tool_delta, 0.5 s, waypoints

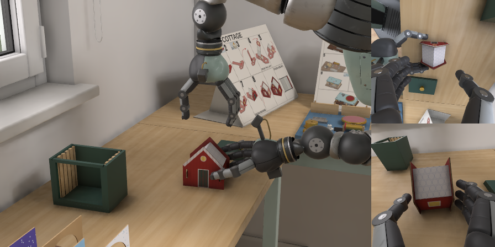R 84 505 1177, -90 35 26, 29 1 96, 90, tips 0 -55 145, 23 53 146, 0 53 146, -23 53 147. L 51 379 1192, 0 100 1, -96 0 28, 92, tips 0 56 145, 23 -54 147, 0 -54 147, -23 -54 146. Base. Camera 550, 0 32 95, 100 1 0

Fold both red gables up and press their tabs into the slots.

R501504445500500500506t500497500i500502501m500503501r500503500 L499500500500501501501t500500500i500500500m500500500 B500501500
